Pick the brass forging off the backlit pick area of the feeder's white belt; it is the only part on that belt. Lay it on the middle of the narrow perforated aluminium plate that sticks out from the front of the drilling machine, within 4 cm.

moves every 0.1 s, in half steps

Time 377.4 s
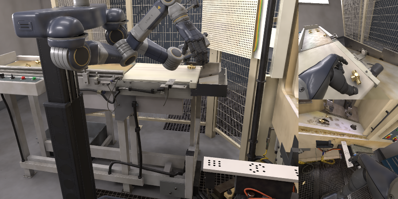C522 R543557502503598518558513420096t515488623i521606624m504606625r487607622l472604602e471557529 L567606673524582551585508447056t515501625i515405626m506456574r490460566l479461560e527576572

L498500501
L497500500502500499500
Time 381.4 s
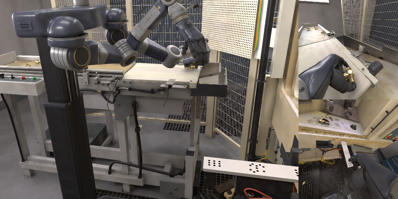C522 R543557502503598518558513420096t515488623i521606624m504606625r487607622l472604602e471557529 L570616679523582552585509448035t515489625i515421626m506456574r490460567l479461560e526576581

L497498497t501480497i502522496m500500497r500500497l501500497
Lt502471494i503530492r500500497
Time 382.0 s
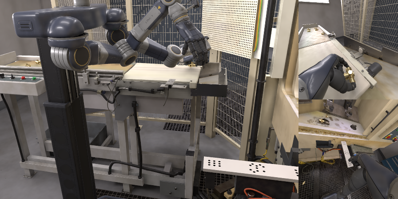C522 R543557502503598518558513420096t515488623i521606624m504606625r487607622l472604602e471557529 L570612679523582552585509448032t515487625i516424625m506456569r490460561l479461555e527575580

L496454485
L496466485t503470493m500500497r500499497l500499498
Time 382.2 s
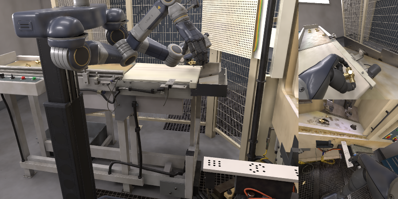C522 R543557502503598518558513420096t515488623i521606624m504606625r487607622l472604602e471557529 L570607677524582552585508448032t515487625i517424625m506456567r490460559l479460554e528573578

L497480490
L498490494m500500497l500499498
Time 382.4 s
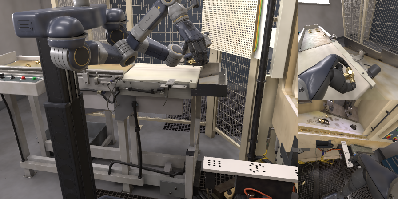C522 R543557502503598518558513420096t515488623i521606624m504606625r487607622l472604602e471557529 L570605676524582552585508448032t515487624i517424625m506456565r490459558l479460553e528573577

L497494497m500499498r499499499
hold
hold
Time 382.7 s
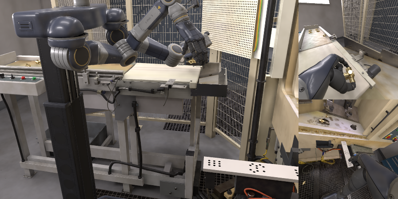C522 R543557502503598518558513420096t515488623i521606624m504606625r487607622l472604602e471557529 L570605676523582552585509448032t515487624i517424625m506455563r490459557l478459552e528573577

Lt504470494m500499499r500499499l500499499
Le495506507
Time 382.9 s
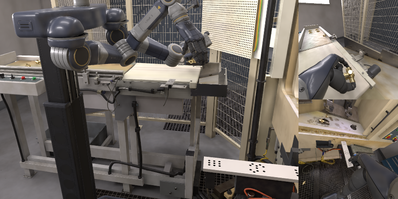C522 R543557502503598518558513420096t515488623i521606624m504606625r487607622l472604602e471557529 L570605676524582552585508448033t515487625i517424625m506455563r490458557l478458551e528573577

R498500494 L500496487500504500500
R498500488500502500500e500488503 L503494472500510500500
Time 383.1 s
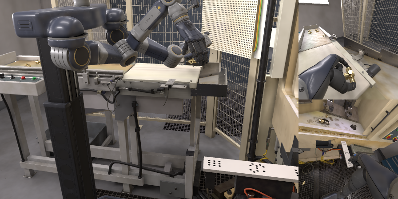C522 R543557501503598518558513420096t515488623i521606624m504606625r487607622l472604602e472557529 L571605675525582552584509447033t516487625i517424625m506454562r490458556l478458551e528574576

R501498479500506500500e495482507 L508492452500514500500
R504498471502508499500e501474504 L512490436500518500500
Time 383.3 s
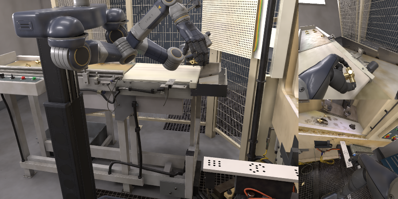C522 R543557499503598518556513418096t515488623i521606624m504606625r487607622l472604602e471555530 L572604669527582550581508442033t516487625i517424625m506454562r490458556l478458551e527576571

R507498461502510499500e504474502 L517490419500524500500
R508498452499510498500e512480496 L521488406500530500500
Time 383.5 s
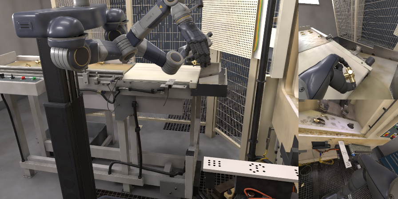C522 R545557495504598519553514416096t515488623i521606624m504606625r487607622l472604602e471553530 L575604660532582547574509434033t516487625i517424625m506454562r490458556l478458551e526579563

R509498444499512498500 L522488400500532500500
R509500438500516500500 L521490396500532500500
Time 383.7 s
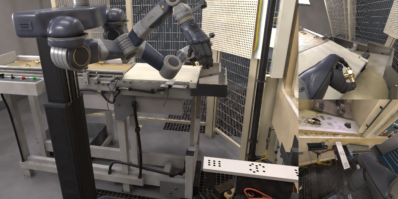C522 R546557490505598518550513414096t515488623i521606624m504606625r487607622l472604602e473551529 L577603651537582544568508427033t516487625i517424625m506454562r490458556l478458551e523582553

R509500431500518500500 L522490394500534500500
R506500425500518500500 L522490394500534500500
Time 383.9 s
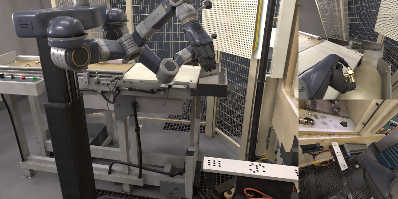C522 R547557481506598518542514410096t515488623i521606624m504606625r487607622l472604602e477551526 L581602637543582537555508417033t516487625i517424625m506454562r490458556l478458551e518584545

R503498418500520500500e537494470 L520492394500534500500
R501498412500522500500e537488470 L518492392500534500500
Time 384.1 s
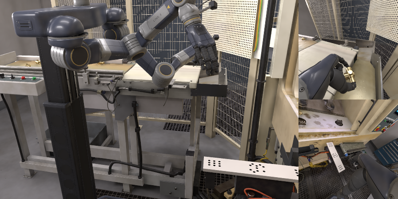C522 R548557472508598517535514407096t515488623i521606624m504606625r487607622l472604602e481550523 L583601625548582531544509411033t516487625i517424625m506454562r490458556l478458551e513586538

R498500409499522498500 L518494392500532500500
R494500407500524500500 L520496394500532500500
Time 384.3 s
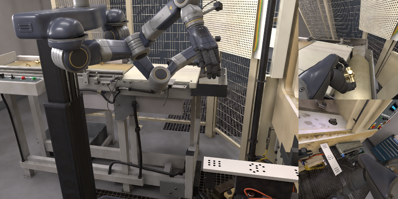C522 R548557462509598516527513405096t515488623i521606624m504606625r487607622l472604602e486550520 L586601613551582526533509406033t516487625i517424625m506454562r490458556l478458551e508589532

R490496402500524500500 L520494394500534500500
R483498400500524500500e541490452 L517496394500534500500
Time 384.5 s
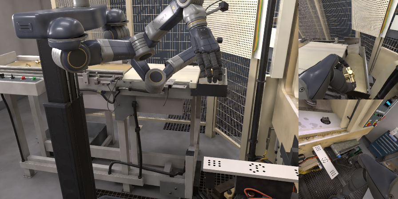C522 R547557451510598516518514403096t515488623i521606624m504606625r487607622l472604602e490549514 L588601601554582519520509402033t516487625i517424625m506454562r490458556l478458551e503590528

R478500400499526498500e536492453 L514496393500534500500t504470493r500499499
R474500398499526498500e537494447 L514498393500534500500
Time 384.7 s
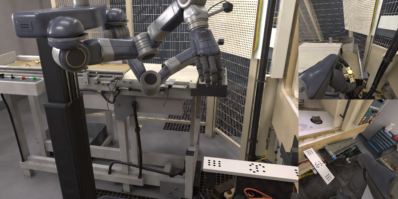C522 R545557440512598515508514401096t515488623i521606624m504606625r487607622l472604602e494548510 L590601589556582512507509401033t516487625i517424625m506454562r490458556l478458551e498591524

R469500399500526500500e534494447 L511500393500534500500
R465498400500526500500e533492442 L511500393500534500500
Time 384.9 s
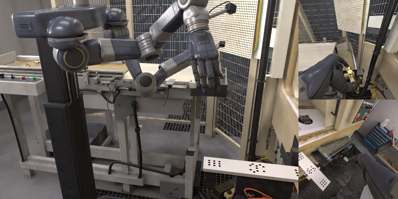C522 R542557429513598514499514401096t515488623i521606624m504606625r487607622l472604602e498547504 L592601577557582505495509401033t517487624i517424625m506454562r490457556l478458551e493592522

R460500403499526498500e529496443 L513502392499534498500
R456500407497526500500e526496443 L511502393498534501500e471508490
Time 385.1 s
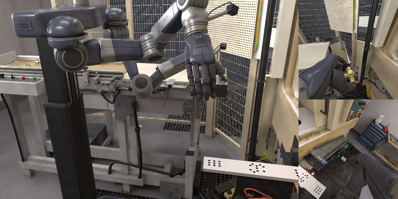C522 R539557421515598513491514401096t515488623i521606624m504606625r487607622l472604602e501546498 L593601568557582499485509402033t517487624i517424625m506454562r490457556l478458551e489593520

R451500411498526501500e523496443 L507504394498534501500
R449498415500524500500e520496442 L507506394500534500500
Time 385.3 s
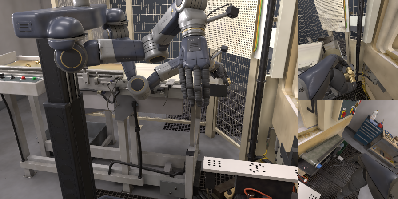C522 R533558408515598510479514403096t515488623i521606624m504606625r487607622l472604602e504546491 L594602553556582490469509405033t517487624i517424625m506454562r490457556l478458551e486594519

R447498419500524500500e517492445 L507506394499534498500
R445500426500524500500 L505508395500534500500
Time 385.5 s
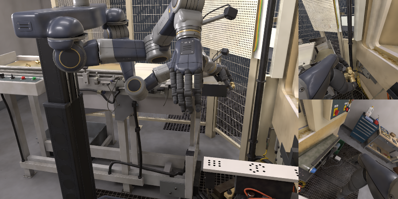C522 R528558401516598510473514405096t515488623i521606624m504606625r487607622l472604602e505544485 L595603544555582484461509409033t517487624i517424625m506454562r490457556l478458551e483595518

R445498432500522500500 L502510395500534500500
R445498436500520500500 L501508393499534498500
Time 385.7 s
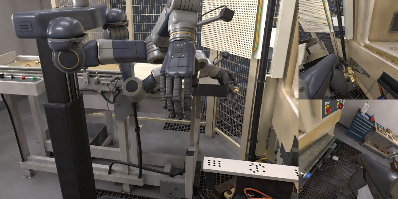C522 R521557392517598508463514408096t515488623i521606624m504606625r487607622l472604602e507544479 L596605529552582476446509416033t517487624i517424625m506454562r490457556l478458551e481595517

R446500443497518500500 L500512395498534501500
R450498451497518500500e504496461 L500512395498534501500
